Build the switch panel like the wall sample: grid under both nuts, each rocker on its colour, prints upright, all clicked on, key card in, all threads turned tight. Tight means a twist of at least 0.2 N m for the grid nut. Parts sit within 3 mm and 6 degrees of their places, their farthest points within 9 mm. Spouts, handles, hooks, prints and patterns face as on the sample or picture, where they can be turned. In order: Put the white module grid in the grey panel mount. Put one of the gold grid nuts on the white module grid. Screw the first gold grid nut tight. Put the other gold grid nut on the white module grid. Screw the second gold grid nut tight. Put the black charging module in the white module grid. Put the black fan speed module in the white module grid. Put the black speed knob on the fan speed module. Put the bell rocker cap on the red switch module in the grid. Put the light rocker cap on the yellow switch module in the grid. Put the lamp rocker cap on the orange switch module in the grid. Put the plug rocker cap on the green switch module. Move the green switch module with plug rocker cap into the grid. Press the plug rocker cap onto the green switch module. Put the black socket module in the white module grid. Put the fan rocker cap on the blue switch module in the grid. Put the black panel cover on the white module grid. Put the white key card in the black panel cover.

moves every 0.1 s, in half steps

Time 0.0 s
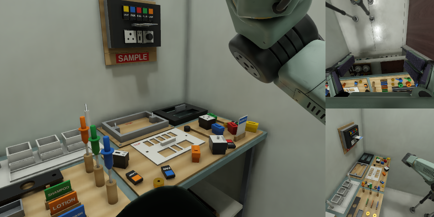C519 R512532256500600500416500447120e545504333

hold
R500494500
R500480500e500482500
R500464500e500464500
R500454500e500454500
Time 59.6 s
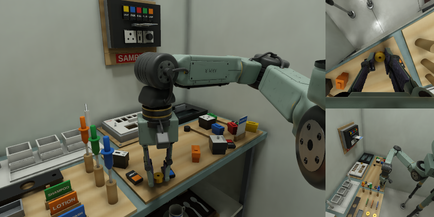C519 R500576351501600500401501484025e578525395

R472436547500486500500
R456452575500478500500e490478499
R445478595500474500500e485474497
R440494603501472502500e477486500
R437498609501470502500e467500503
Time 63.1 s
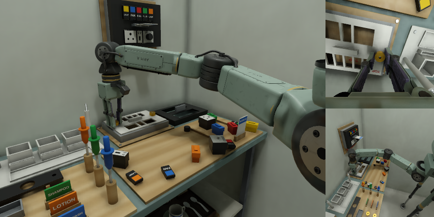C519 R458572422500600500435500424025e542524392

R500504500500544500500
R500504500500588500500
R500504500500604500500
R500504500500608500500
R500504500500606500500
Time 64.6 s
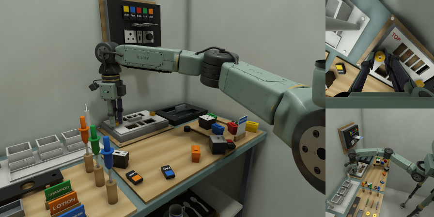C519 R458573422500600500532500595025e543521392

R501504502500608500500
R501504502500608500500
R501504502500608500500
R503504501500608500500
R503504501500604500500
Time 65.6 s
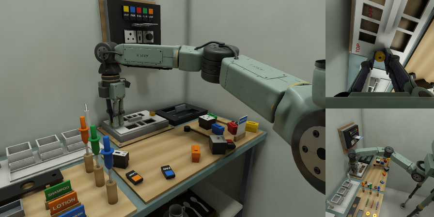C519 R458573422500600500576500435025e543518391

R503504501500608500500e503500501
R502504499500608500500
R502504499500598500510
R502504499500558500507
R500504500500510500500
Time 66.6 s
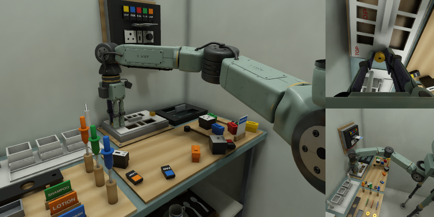C519 R458573422500600500581500441032e543518392

R500500500500392500500
R500500500500390500500
R500500500500390500500
R500500500500390500500
R500500500500390500500
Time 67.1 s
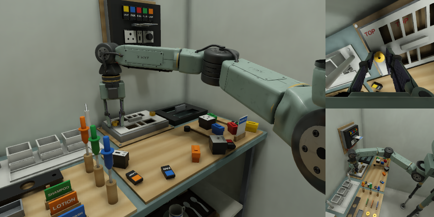C519 R458573422500600500592500538032e543520392

R500500500500390500500
R500500500500392500500
R500500500500392500500
R500502500500390500500
R500502500500392500500
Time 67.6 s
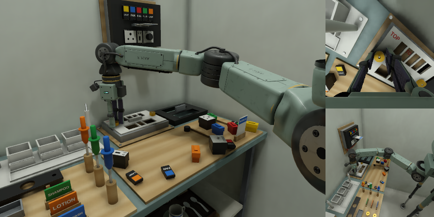C519 R458573423500600500517500599032e543521392

R500500500500392500500
R500500500500390500500
R500500500500390500500
R500500500500390500500
R500500500500392500500
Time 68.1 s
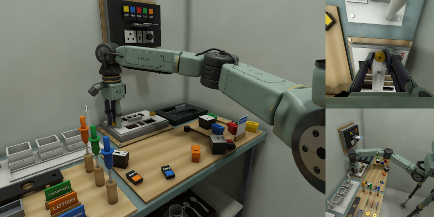C519 R458573422500600500425500567032e543522392

R500500500500390500500
R500500500500390500500
R500500500500390500500
R500500500500392500500
R500500500500394500500
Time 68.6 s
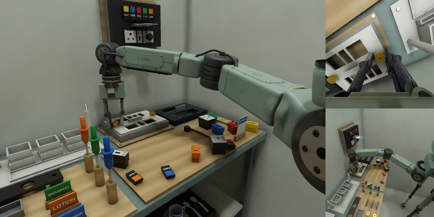C519 R458573423500600500404500471032e543523392

R500500500500390500500
R500500500500392500500
R500500500500398500500
R500500500502438499500
R500500500502476499500
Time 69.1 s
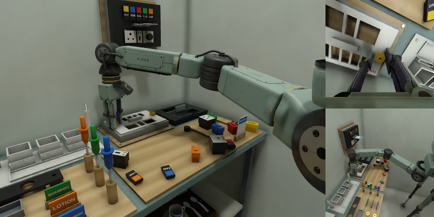C519 R458573422500600500453500412032e543524392

R500500500500496500500
hold
hold
R500500500500506500487
R500500500500516500500
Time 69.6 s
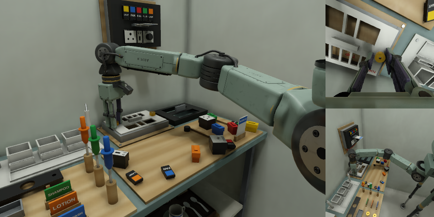C519 R458573422500600500450500413030e543524392

R500500500500550500500e500504500
R500500500500586500500
R501500502500604500500
R501500502500610500500
R501500502500610500492
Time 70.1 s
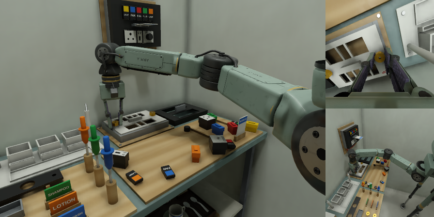C519 R458573422500600500402500478025e542524392

R501500502500610500500
R501500502500610500500
R501500502500608500500
R501500502500612500500
R501500502500608500500e503504501
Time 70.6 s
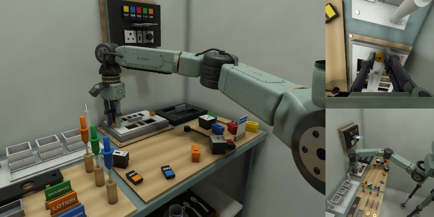C519 R458573422500600500430500572024e543523392

R501500502500610500500
R501500502500608500500
R501500502500610500500
R501500502500610500500
R501500502500610500500
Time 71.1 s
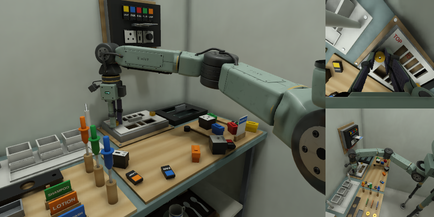C519 R458573422500600500524500597024e543522392

R503500501500608500500
R503500501500608500500
R503500501500608500500
R503500501500610500500
R503500501500608500500
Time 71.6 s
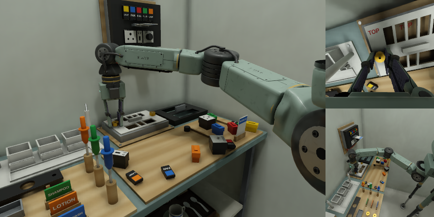C519 R458573422500600500595500531024e543520392

R503500501500608500500
R502500499500610500500
R502500499500610500500
R502500499500608500500
R502500499500608500500
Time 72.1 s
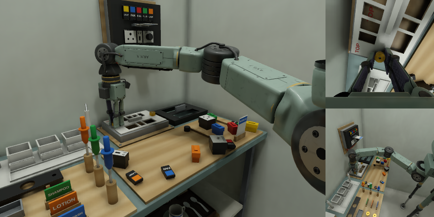C519 R458573422500600501577500436024e543518392

R502500499500610500500
R500500500500610500500e497498499
R500500500500602500510
R500500500500562500507
R500498500500510500500
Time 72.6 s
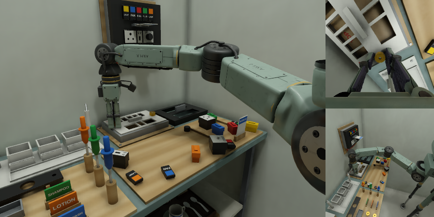C519 R458573423501600500511500401032e543517391

R500498500500454500500
R500500500500412500500
R500502500500394500500
R500500500500390500500
R500500500500390500500
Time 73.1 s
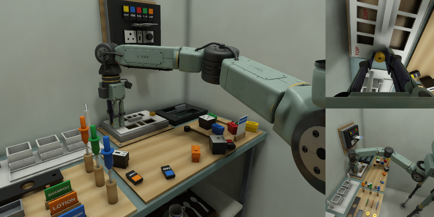C519 R458573423500600501581500441032e543518392

R500500500500392500500
R500500500500390500500
R500500500500390500500
R500500500500390500500
R500500500500390500500
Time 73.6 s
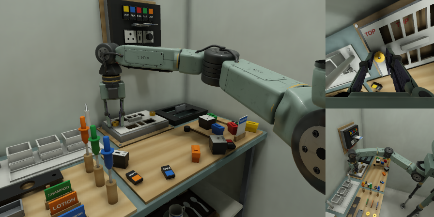C519 R458573423500600500592500538032e543520392

R500500500500392500500
R500500500500392500500
R500500500500392500500
R500500500500390500500
R499500498500392500500
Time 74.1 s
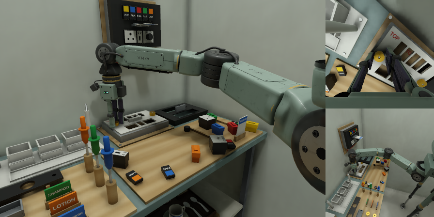C519 R458573423500600500517500599032e543521392

R499500498500390500500
R500500500500390500500
R500500500500394500500
R500500500500392500500
R500500500500390500500
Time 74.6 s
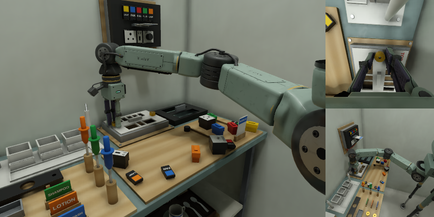C519 R458573422500600499426500567032e543523392

R501500502500388500500
R500500500500390500500
R500500500500390500500
R500500500500390500500
R500500500500390500500
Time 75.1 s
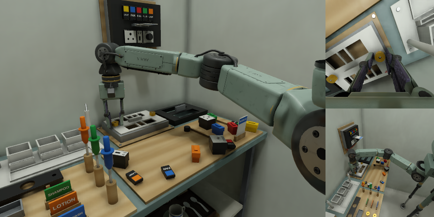C519 R458573422500600499404500472032e542523392

R500500500500392500500
R500500500500392500500
R500502500500398500500
R500502500500434500500
hold
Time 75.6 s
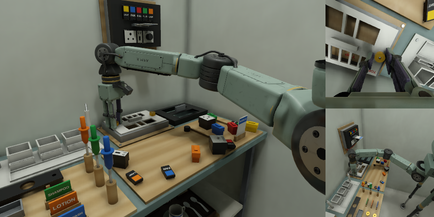C519 R458573422501600500453500412032e542524392

hold
R500500500501500502500
hold
R501500502500500500500
hold
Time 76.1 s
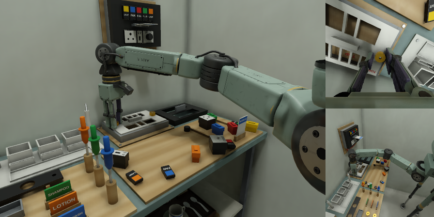C519 R458573423500600500453500412032e543524393

hold
R500498500500504500487
R500498500500514500500
R500500500500550500500
R500502500500588500500e498504501
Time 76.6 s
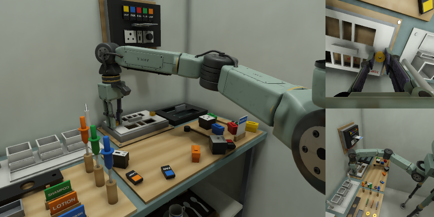C519 R458573422500600500432500426025e543524392

R500502500500608500500
R500502500500610500500
R500502500500610500492
R500500500500608500500
R501500502500610500500
